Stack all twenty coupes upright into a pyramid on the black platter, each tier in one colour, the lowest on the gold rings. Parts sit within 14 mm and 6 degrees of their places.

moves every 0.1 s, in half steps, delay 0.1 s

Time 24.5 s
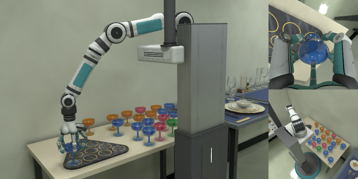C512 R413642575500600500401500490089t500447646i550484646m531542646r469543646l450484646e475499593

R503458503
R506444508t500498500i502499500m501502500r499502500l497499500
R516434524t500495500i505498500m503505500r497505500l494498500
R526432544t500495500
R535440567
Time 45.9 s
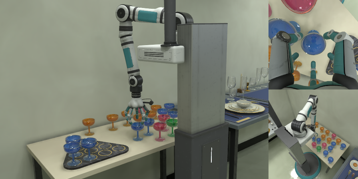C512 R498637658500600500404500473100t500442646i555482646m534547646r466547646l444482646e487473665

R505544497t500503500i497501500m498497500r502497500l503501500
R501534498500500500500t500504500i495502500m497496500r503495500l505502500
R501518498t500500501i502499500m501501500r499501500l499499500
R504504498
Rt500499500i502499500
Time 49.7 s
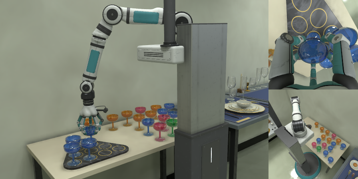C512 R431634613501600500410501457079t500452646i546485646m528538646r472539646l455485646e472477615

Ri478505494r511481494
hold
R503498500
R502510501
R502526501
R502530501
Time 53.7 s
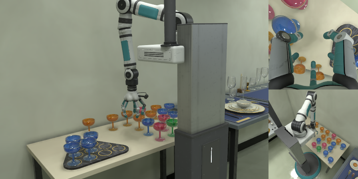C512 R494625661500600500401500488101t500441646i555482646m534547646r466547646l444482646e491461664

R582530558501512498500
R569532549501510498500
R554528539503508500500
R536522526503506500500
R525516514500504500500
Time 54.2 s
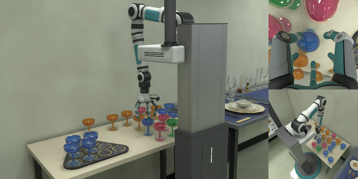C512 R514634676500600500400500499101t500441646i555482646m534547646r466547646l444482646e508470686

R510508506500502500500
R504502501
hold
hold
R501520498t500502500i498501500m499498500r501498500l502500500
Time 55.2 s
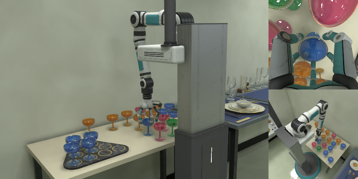C512 R516644677500600500400500501095t500444646i552483646m533545646r468545646l448483646e508481689

hold
Rt500501500i498500500r501498500l501501500
Rt500505500i495501500m497496500r503496500l505502500
hold
Rt500505500i495502500m497496500r503496500
Rt500505500i495502500m497496500r503496500l504501500
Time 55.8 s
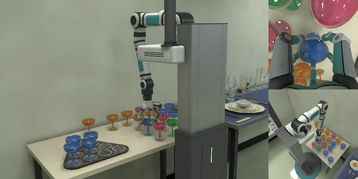C512 R516644677500600500400500501086t500449646i548484646m530541646r470541646l452484646e508481689

Rt500500501i500501500m500499500r500499500l501500500
Rt500505499i492502499m495493499r505493499l508503499
Rt500511497i484505496m490486496r510486496l517505496
R502496501t500516496i478507494m486481494r513482494l522507494
R503486500
R501472498
R497456497
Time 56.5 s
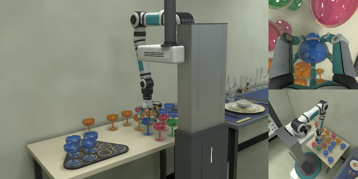C512 R516643677500600500400500501079t500452646i544485646m528539646r472538646l454485646e508480688

R490442494
R468434485
R444432476
R420440467500496500500
R408454463500494500500
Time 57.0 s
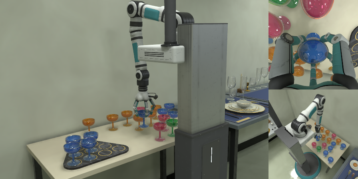C512 R504626673500600500400500500079t500452646i544485646m528539646r472538646l454485646e500462676

R402470460500492500500
R401482459500492500500
R398488459499490502500
R398490459499490502500
R398492459500488500500
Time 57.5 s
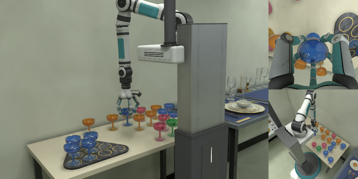C512 R480622662500600500400500493079t500452646i544485646m528539646r472538646l454485646e489457659

R397494461500488500500
R396496458500488500500
R398496456499488502500
R398496456500486503500
R399498458500486503500
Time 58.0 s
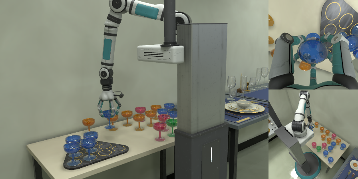C512 R449621650501600500402501480079t500452646i544485646m528539646r472538646l454485646e479461641

R402500455500488500500
R400502453499488502500
R401506449499488502500
R407510446499488502500
R416522441499490502500
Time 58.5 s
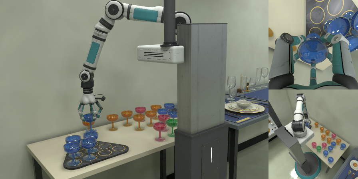C512 R425622638501600500405501470079t500452646i544485646m528539646r472538646l454485646e475469632

R426534439502492501500
R444540446502492501500
R460538457500494503500
R478530473499496502500t500515496i480506494m488482494r513484494l522505494
R489518485
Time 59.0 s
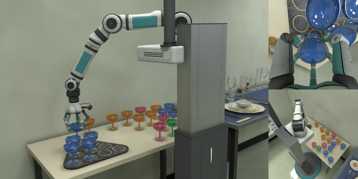C512 R408632624501600501407501463079t500452646i544485646m528539646r472538646l454485646e471487622

R497506495
hold
hold
hold
hold
R501514498500498503500
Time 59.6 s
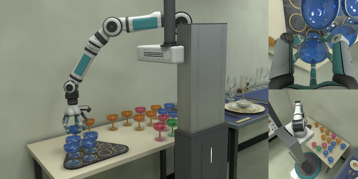C512 R407634623501600500407501463079t500452646i544485646m528539646r472538646l454485646e471492621

R501528498
R503532500
R503522500
R504514501
R503506500t500511497i485505496m490487496r510488496l516504496
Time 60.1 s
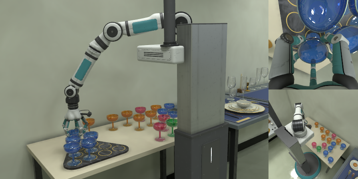C512 R407641623500600500408500462079t500452646i544485646m528539646r472538646l454485646e471498621

Rt500504499i495502499m497495499r503496499l506501499
Rt500499500i501500500m501500500r500501500l499500500
hold
Rt500499500m500501500r500501500
Ri501500500m500501500l500499500
Rt500497500i502499500m501502500r498502500l498499500
R503498500i503499500m502502500r498502500l497498500
Rr498502500l497499500
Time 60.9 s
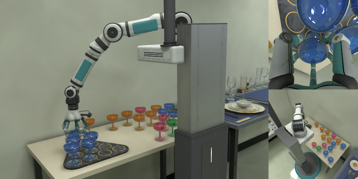C512 R407642623500600500408500462088t500448646i548484646m531542646r470541646l450484646e471499621

Ri503499500m501501500l499500500
R503496500r499501500
R503486500
R503472500i501500500
R507458501
R513446503t500498500i502500500m501502500r499502500l498499500
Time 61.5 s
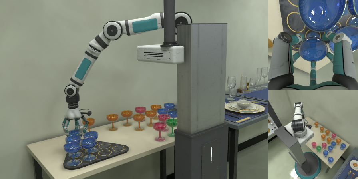C512 R407637623499600500408500462089t500447646i550483646m531542646r469542646l450484646e471494621

R532438512t500495500i505499500m503505500r497505500l495498500
R555434522t500495500
R577438530
R592444535
R602460538
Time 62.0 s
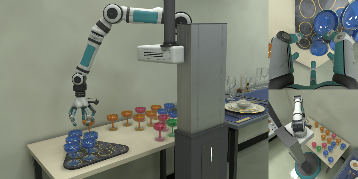C512 R422621629499600500408499462100t500442646i555482646m534547646r466547646l445482646e474470625

R608474541
R609490542
R608500541
R608506541
R609508542
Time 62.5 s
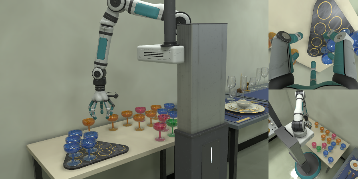C512 R450619641499600500408499462100t500442646i555482646m534547646r466547646l445482646e479458635

R609506542
R609504542
R608502543
R608502543
R609504542
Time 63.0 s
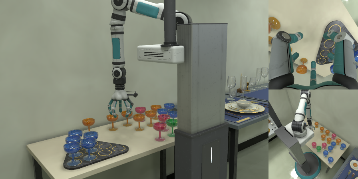C512 R479621652499600500408499462100t500442646i555482646m534547646r466547646l445482646e485456650

R609504542
R609506542
R608506541
R608506541
R609508542
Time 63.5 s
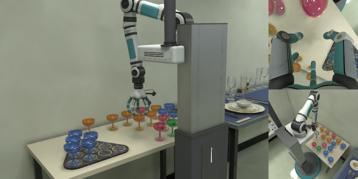C512 R507623664499600500408499462100t500442646i555482646m534547646r466547646l445482646e498459673

R609508542
R608506541
R608504541
R609504542
R609506542
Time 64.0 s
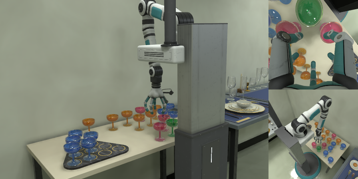C512 R536624675499600500408499462100t500442646i555482646m534547646r466547646l445482646e529462695

R606508542
R606514542
R605520541
R602526541
R598528540
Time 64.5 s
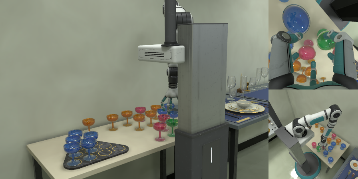C512 R564629687499600500408499462100t500442646i555482646m534547646r466547646l445482646e565466702

R583528532
R566524525
R544518517
R526512509
R510506504
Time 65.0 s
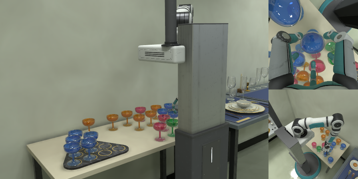C512 R579635693499600500408499462100t500442646i555482646m534547646r466547646l445482646e581470701

hold
hold
hold
R501498498
hold
R500510497t500502500i497501500m498497500r502497500l503501500
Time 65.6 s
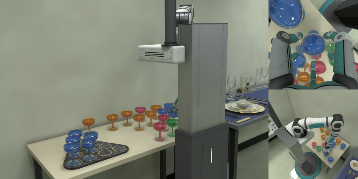C512 R580635693500600500408500462100t500442646i555482646m534547646r466547646l445482646e582471701

R500532494t500506500i492503500m495493500r505493500l508503500
R501542496498500499500t500503500i497501500m498498500r502497500l503501500
R501538498t500504500i495501500m497496500r503496500l505502500
R498524499t500499500i502499500m501501500r499501500l498499500
R500510497
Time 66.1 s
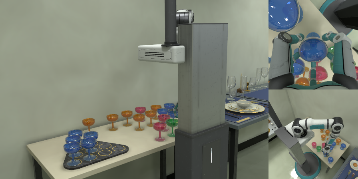C512 R580644693500600499407500462089t500447646i550484646m531543646r470542646l450484646e582479702

R500502497t500499500
Ri501500500
Rt500504500i496501500m498497500r502497500l504501500
Rt500505500m497496500r503496500l505502500
Rt500505500i495502500
Rt500505500i495502500m497496500r503496500l504502500
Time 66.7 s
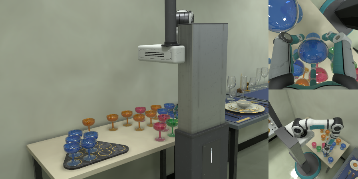C512 R580645693500600499408500462087t500448646i549484646m530542646r470542646l451484646e582481702

Rt500504500l504502500
Rt500505499i492502499m495494499r504494499l508502499
Rt500510497i484505496m490486496r509487496l516505496
Rt500515496i478507494m487481494r513481494l522507494
R500492500
R501480498
R497458497
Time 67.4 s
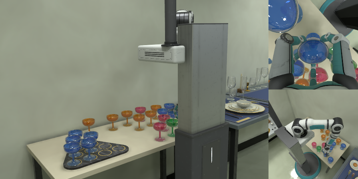C512 R580644693500600499408500462078t500453646i546485646m528538646r473538646l454485646e582480702

R493436496
R483416496
R468404494
R450404488
R434410482
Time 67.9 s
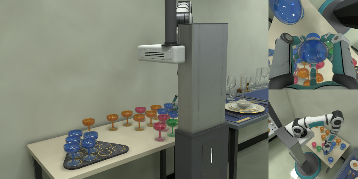C512 R575624692500600500408500462078t500453646i546485646m528538646r473538646l454485646e574457698

R420426476500498500500
R409446471
R401466464
R397480461499498502500
R395490459
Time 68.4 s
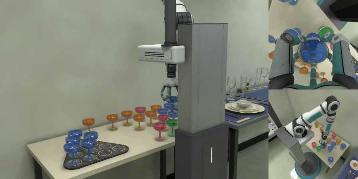C512 R552609685501600500408501461078t500453646i546485646m528538646r473538646l454485646e547445692

R395498459502496501500
R397502461
R396506458
R396506458499498502500i480508494
R396506458499496502500
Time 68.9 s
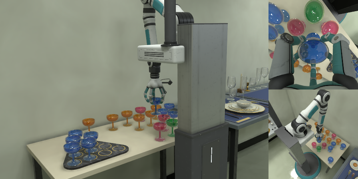C512 R526609675501600501409501459078t500453646i546485646m528538646r473538646l454485646e521445683

R397506461499496502500
R395506462499496502500
R395504462500496503500
R397504463500496503500
R397504463
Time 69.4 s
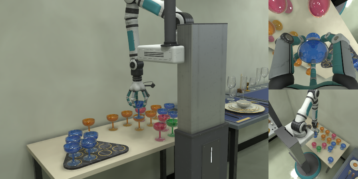C512 R498611664501600500410501456078t500453646i546485646m528538646r473538646l454485646e498446663

R395506465499496502500
R395508465
R395508462500496500500
R395510462
R398516462500498503500
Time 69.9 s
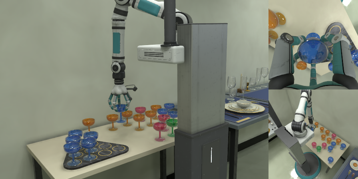C512 R470613654501600500412501453078t500453646i546485646m528538646r473538646l454485646e487450647

R400522463499498502500
R401530464499498502500
R405538466i480509494m489482494l520508494
R413548466500498503500
R424552471
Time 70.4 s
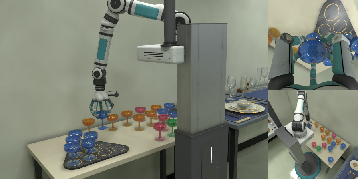C512 R440622643501600500412501452078t500453646i546485646m528538646r473538646l454485646e476467634

R442550479500498500500
R462540486
R481528491
R493514496500500503500
R498504499
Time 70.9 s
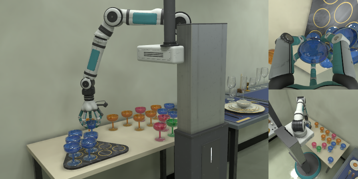C512 R428633638501600500413501451078t500453646i546485646m528538646r473538646l454485646e473479631

hold
hold
hold
R503512500
R504528498499498502500
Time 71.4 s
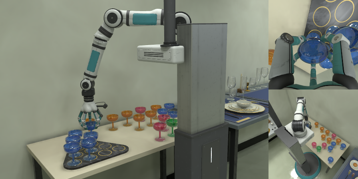C512 R428635638500600500413500451078t500453646i546485646m528538646r473538646l454485646e473481631

R504530498
R503522500
R502512501
R504508501t500511498i485507496m491486496r508486496l515506496
Rt500504499i495502499m497495499r503495499l505502499
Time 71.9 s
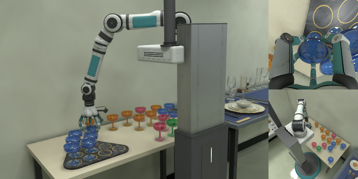C512 R428641638500600499413500450078t500453646i546485646m528538646r473538646l454485646e472486631

Rt500499500i501500500m501500500r500501500l499500500
hold
Rt500499500m500501500r500501500
Ri501500500r499500500l499500500
Rt500497500i502499500m501502500r498502500l497499500
Rt500496500i503499500m502502500r498502500l497499500
Rt500497500
Rl499500500
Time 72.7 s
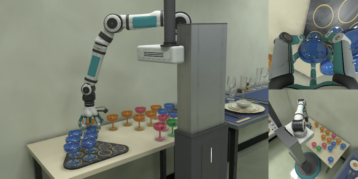C512 R428641638500600499413500450086t500448646i549484646m530541646r470541646l451484646e472487632

Rm501501500r499501500
R501486498
R503474500
R504458501
R513448503t500498500i502500500m501502500r498502500l498499500
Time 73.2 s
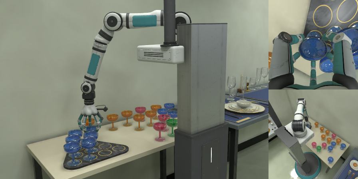C512 R428637638500600499413500450089t500447646i550483646m531543646r469542646l450484646e473482632

R529436515t500494500i505499500m503505500r496505500l495498500
R550434528
R571438540
R584448546
R594466550
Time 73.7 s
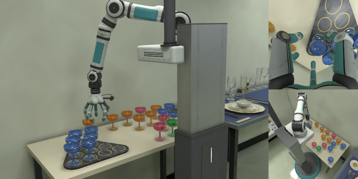C512 R442621646499600499414499450100t500442646i555482646m534547646r466547646l445482646e478463638

R597482553501502498500
R599494554
R599502554
R600504555
R600504555
